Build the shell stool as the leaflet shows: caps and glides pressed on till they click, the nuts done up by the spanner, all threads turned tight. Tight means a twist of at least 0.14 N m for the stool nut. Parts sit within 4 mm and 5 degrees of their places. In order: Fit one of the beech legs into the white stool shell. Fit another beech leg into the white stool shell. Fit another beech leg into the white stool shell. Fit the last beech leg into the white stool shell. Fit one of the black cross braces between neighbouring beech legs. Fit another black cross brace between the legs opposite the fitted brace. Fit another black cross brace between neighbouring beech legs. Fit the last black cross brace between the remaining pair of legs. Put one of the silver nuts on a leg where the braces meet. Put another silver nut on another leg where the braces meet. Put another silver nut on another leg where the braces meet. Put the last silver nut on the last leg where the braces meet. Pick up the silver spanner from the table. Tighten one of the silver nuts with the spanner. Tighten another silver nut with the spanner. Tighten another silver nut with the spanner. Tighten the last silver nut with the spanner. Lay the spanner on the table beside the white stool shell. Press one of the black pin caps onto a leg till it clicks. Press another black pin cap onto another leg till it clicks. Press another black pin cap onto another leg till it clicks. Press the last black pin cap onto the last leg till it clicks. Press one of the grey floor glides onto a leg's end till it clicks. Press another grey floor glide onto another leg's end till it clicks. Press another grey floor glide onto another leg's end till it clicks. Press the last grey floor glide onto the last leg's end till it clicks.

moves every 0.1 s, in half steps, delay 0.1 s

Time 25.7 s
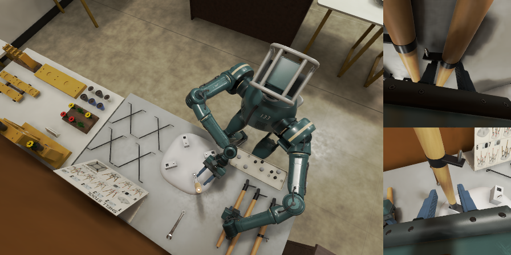C566 R495768295433551446429480568042e492717383 L542818261522589539413500550028e596746265

hold
hold
hold
R509502516509490504508 L500470500
R518504531518480508500 L500438500501502502500
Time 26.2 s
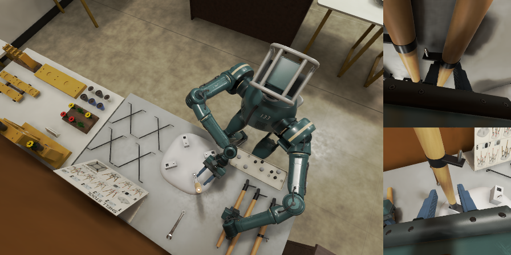C566 R496769296435552445428478565042e492716384 L542816261523589540413500550028e596745264

R525504548526470513500 L501410502498512508500
R528502557532462519500 L504398502496526514500e532448495
R527494558534458522500 L506404503494542522500e539452496
R522486554535456524500 L507418505493552527500e545462497
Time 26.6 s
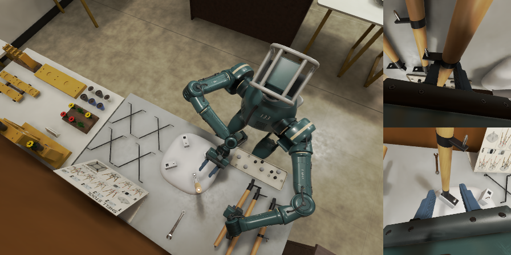C566 R502768307443557441418456536050e489708393 L543796262520593532425493566028e603735263

R517474546536456526500 L509428504493558527500e541468499
R509464539533458529500 L509432504492558526500
R502450531531460533500 L507430505489558525500
R496442525528460537500 L506428503488558523500
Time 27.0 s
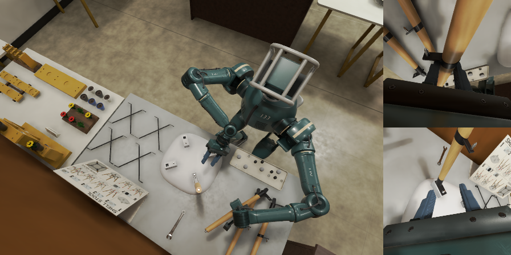C566 R504761316450560438425434496050e489698404 L545780263511598517463488592028e613729263

R492434518525460539500 L504426502487558521500
R486428515520462544500e520452555 L501424502487560521500
R482422513516464548500 L497422502484560521500
R481416511513466550500 L493424504481558520500
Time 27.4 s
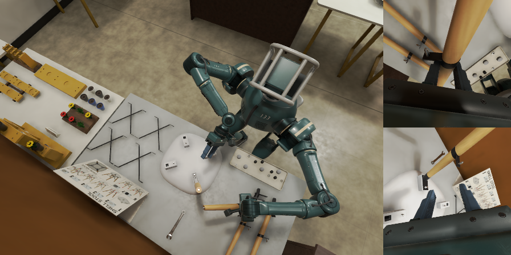C566 R502745320450554432456417466050e493688417 L545763263499600503510497599028e618725264

R484414509507470552500 L485428506480556521500
R492410507500470553500e520472551 L478430506480558521500
R508412502499472554500e525472543 L474432508478558522500
R519418496496476553500e526476529 L469436511478556522500
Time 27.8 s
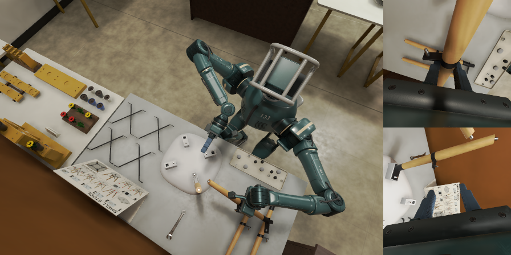C566 R500726321449535422501409459050e497682428 L541748265482598490550518584028e621721265

R522432485495480547500 L469438513475556521500
R516450475495484535500 L465438515475556521500e505486504
R498476464498492520500 L464436518474554522500e503484505
R484498461 L465436523474554522500e502488503
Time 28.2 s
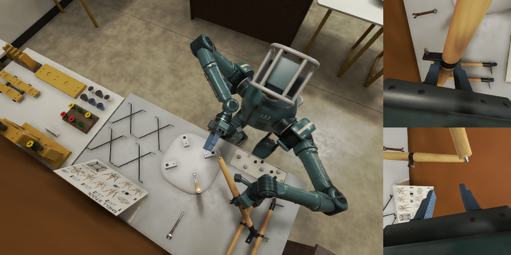C566 R503714316451519415530412463050e500679427 L534734269460590483575543551028e621718266

R485506474 L466436524471554521500e504492502
R495504491 L468436525471554521500
L470434529470554520500
L471438530470552520500
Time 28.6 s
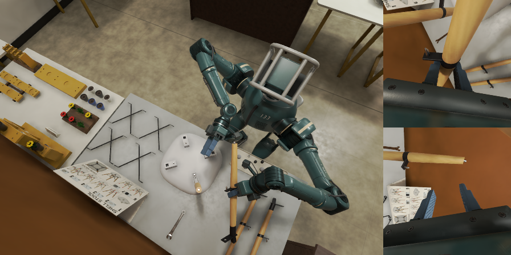C566 R501715313451519415530412463050e500680424 L527720274440578485578562506028e621717266

L471442533468552521500
L473448537467554519500
L472456539466554517500
L470464540468554516500e488498500
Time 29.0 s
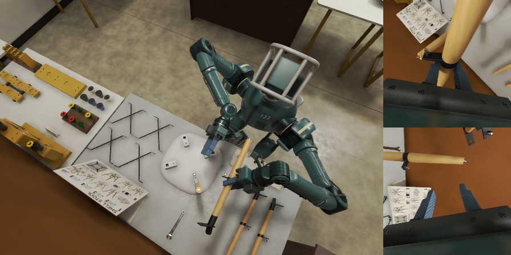C566 R501715313451519415530412463050e500680424 L521709282425565494562567459028e619717266

L468476541469556513500e486500499
L468490544468556512500
L465510548469556511500
L466526549470556508500
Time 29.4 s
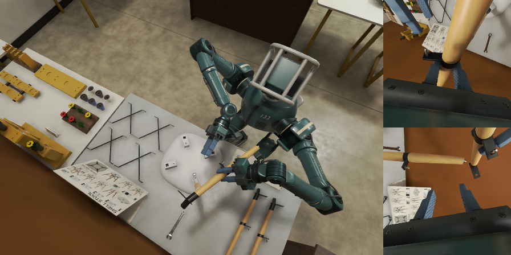C566 R501715313451519415530412463050e500680424 L514706292420559512530557423028e615718266

L468546548471554505500
L469560550474550503500
L476562542479542500500
L483554531484530500500
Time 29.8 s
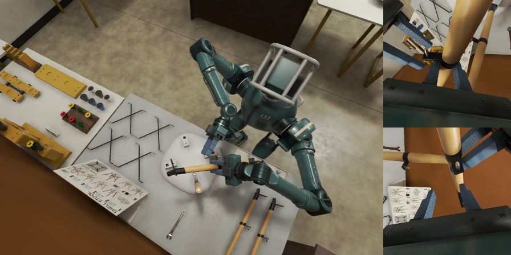C566 R501715313451519415530412463050e500680424 L507718302426561530497540409028e607724264

L491530517491516501500
hold
hold
hold
hold
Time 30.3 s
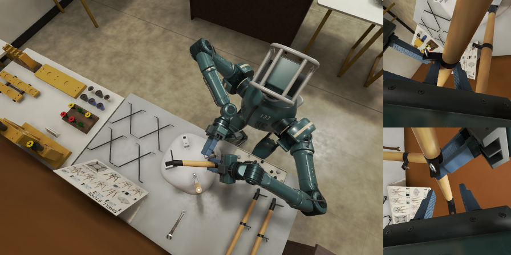C566 R501715313451519415530412463050e500680424 L506722305428562532490537407028e606725264

hold
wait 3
R496506493
R491512484502498499500
R484516477
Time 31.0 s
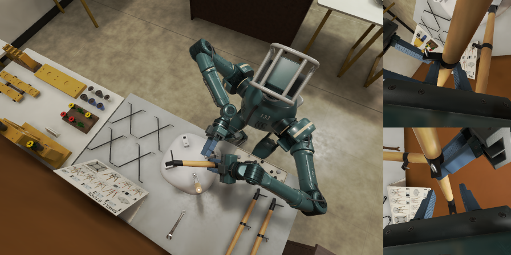C566 R500717311452520415530412463050e499681423 L506722305428562532490537407028e606725264

R481516472502498499500
R482514469
R484510468
R488506475
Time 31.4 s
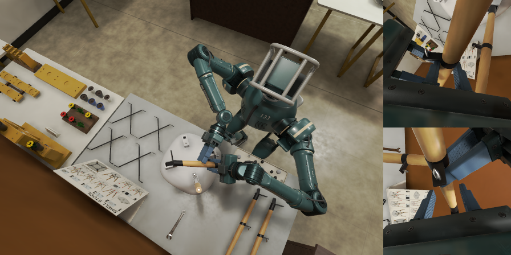C566 R496720304452521414530412462050e497684417 L506722304428562532490537407028e606725264

R491504484
R496502493
hold
hold
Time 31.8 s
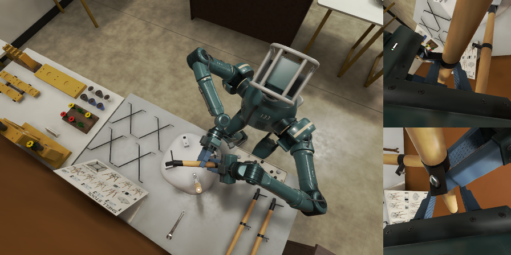C566 R495720302452520414530412462050e496685416 L506722305428562532490537407028e606725264

R500500500500500500460
R500500500500500500460
R500500500500500500460
R500500500500500500460
hold
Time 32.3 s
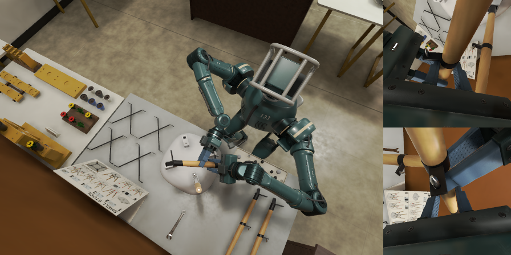C566 R495720302452520414530412463026e496685416 L506722305429562532490537407028e606725264

L502498499500500500500
hold
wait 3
L500498500500500500523
hold
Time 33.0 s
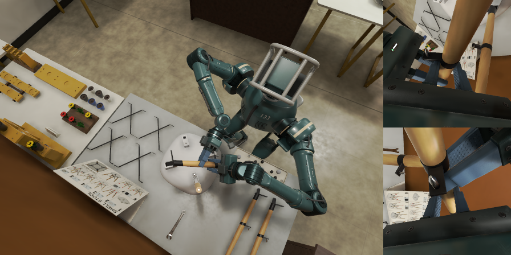C566 R495720302452520414530412462025e496685416 L506722304429562532490537407029e606725264

hold
hold
R501496502499500498500
hold
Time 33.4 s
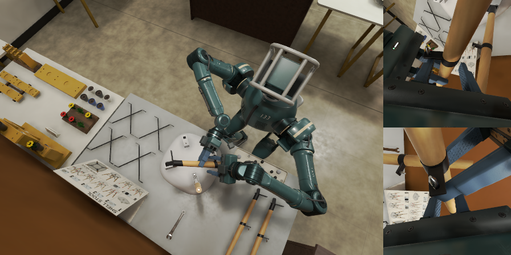C566 R495721302452521415530412462025e496685416 L506722304429562532490537407051e606725264

R500498500
hold
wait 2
R482510522493512495500e495502507 L517486493e516492500
R461522548485524490500e485512513 L532472484e528488500
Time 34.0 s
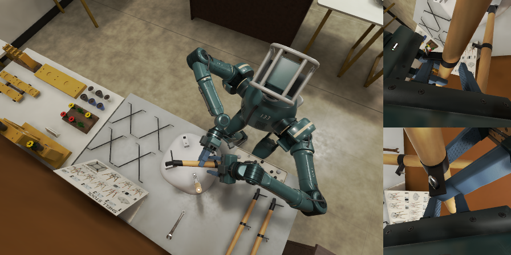C566 R493721304450520416527411463025e496685416 L507721304429562532490537407051e607724264

R443532570478534485500e472524519 L537466484
R429542582470542480500e465532515 L533472486
R424546585466546478500e465536511 L520484491
R428546583465548476500e466538506
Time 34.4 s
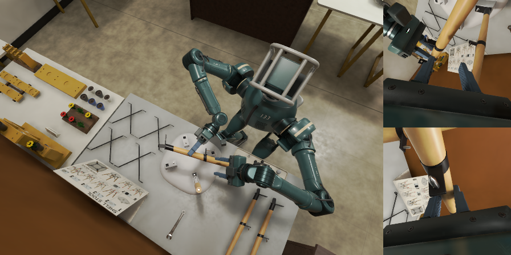C566 R479730321429512431505403478025e489691420 L514715301429562532490537407051e612723264

R433548576463548473500e467542496
R439546563462546474500e471544489
R446544547461544472500e474546483
R454542533460544470500e476546479
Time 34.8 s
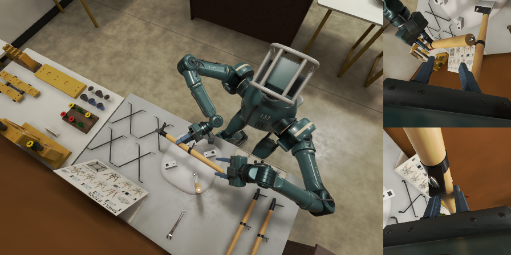C566 R466740335411512456482402509025e482701418 L514715301429562532490537407051e612723264

R463538519459542468500e484540472
R469534506459538468500e497522467
R475530493457536469500e504514463
R480528481457536469500e508510461
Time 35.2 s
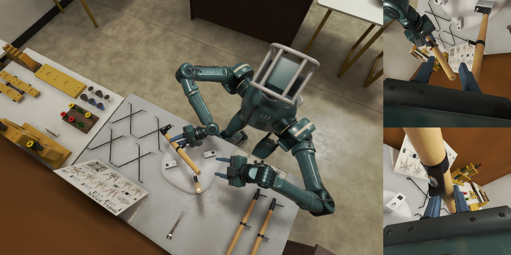C566 R458748337405525479468417546025e480707411 L514715301429562532490536407051e612723264

R482528473454534469500e506518462 L500500500
R484524468453532470500
R485526462454532471500
R486526455452530472500
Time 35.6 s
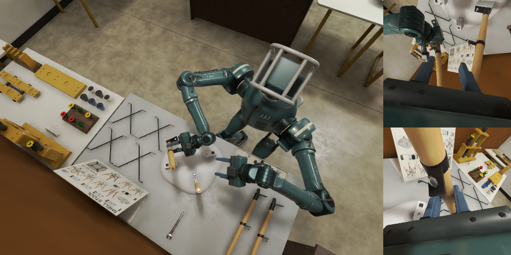C566 R455754330410542493469447579025e481714403 L514715301429562532490536407051e612723264

R484524447449526472500
R481524442448522470500
R477524440449516472500
R475520441451510475500
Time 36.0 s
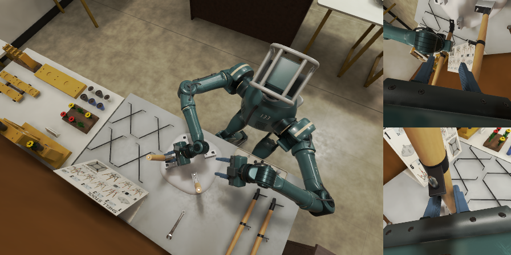C566 R450760317420559489478488597025e480723397 L514715301429562532490536407051e612723264

R478516450460506479500
R485512462469502483500
R494506478483500491500
hold
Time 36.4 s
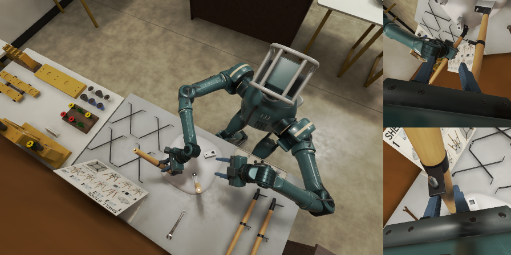C566 R447763309428565477482514597025e480728396 L514715301429562532490536407051e612723264

hold
hold
hold
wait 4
R486494520507496505500
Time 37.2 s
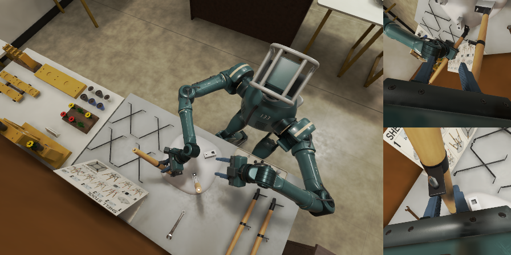C566 R447763309428565477482514597025e480728396 L514715301429562532490537407051e612723264

R470494540514494508500
R461500552515492510500
R462508550515492510500
R476514530511494507500
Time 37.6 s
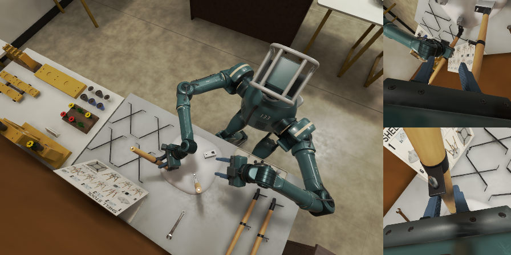C566 R440763318425563480476503597025e476727405 L514715301429562532490537407051e612723264

R492520509
R501518502e499504498
R501510502e500498500
R500502500
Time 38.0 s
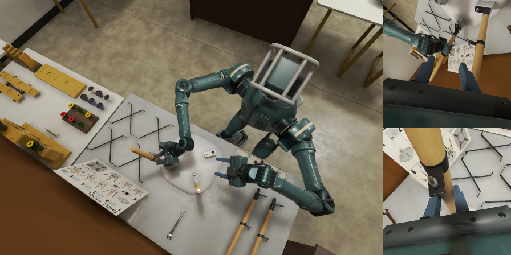C566 R438767320424562480474499597025e475728406 L514715301429562532490537407051e612723264

hold
R502500499
hold
hold
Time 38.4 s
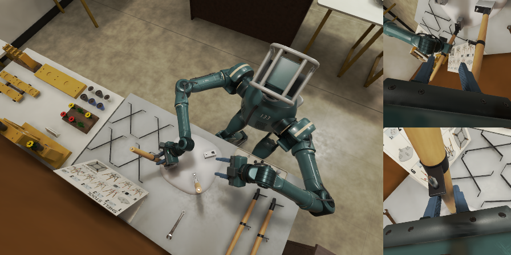C566 R438767320424562480474499597025e475728406 L514715301429562532490537407051e612723264

hold
R500516500
R500530500
R500530500
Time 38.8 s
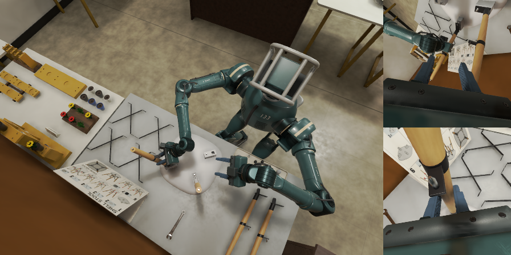C566 R438771320424562480474499597025e475730406 L514715301429562532490537407051e612723264

R500518500
R500508500
hold
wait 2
R500502500500500500517
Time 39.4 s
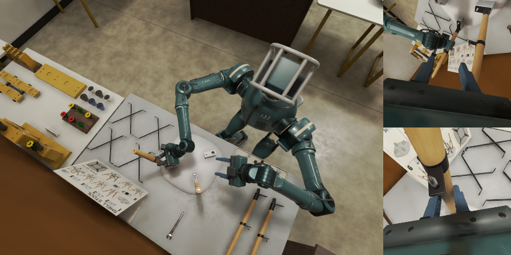C566 R438773320424562480474499597025e475731405 L514715301429562532490536407051e612723264

R500500500 L500500500
hold
hold
hold
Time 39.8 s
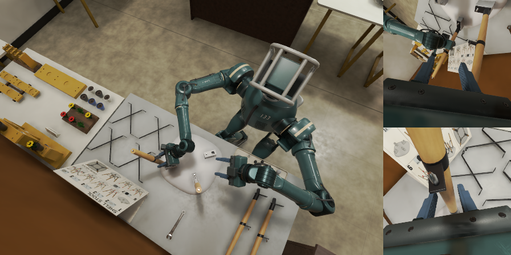C566 R438773320424562480474499597042e475731405 L514715301429562532490537407051e612723264

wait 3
R514488504 L501510490508488498500
R527478507 L502522480517474493500
R532474507 L506534471524460489500
R527480507 L507542464530452488500
